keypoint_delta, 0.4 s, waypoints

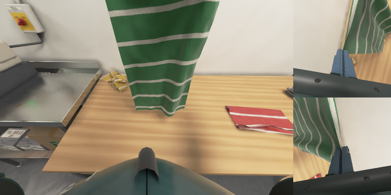R 120 -59 322, -10 69 72, 1 -72 69, 3. L -110 -58 336, 44 64 63, -1 71 -71, 2. Base. Head 0 43. Camera 1281, 0 68 73, 100 0 0

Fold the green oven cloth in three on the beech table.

R501500501501498503501504497 L500501501499496505499503498 B500448498
